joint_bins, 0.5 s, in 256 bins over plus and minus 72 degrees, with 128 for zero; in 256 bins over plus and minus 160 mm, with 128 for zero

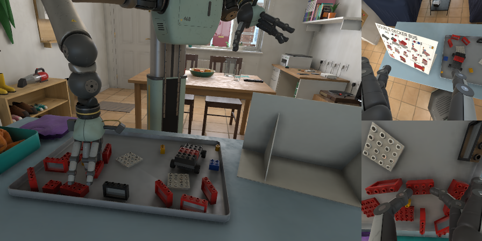R joints 81 77 -115 90 -56 -2 134, 408 -542 44, 0 0 -100, 86 -52 0, 36, tips 0 -29 145, 23 99 132, 0 25 146, -23 98 133. L joints 131 13 -109 129 -65 -14 -100, 496 -16 393, 62 -17 -77, -50 -84 -22, 126, tips 0 76 145, 23 -103 129, 0 -74 147, -23 -103 129. Torso joints 789. Base. Camera 984 -638 410, -76 52 -38, 54 84 6

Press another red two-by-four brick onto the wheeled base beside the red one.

134 126 133 144 116 122 123 42 128 127 128 128 121 133 128 130 129 128 120 133 128 128 128 128 128 128 128 255 128 128 128 128 128 128 128 128 128 128 128 128 128 128 128 128
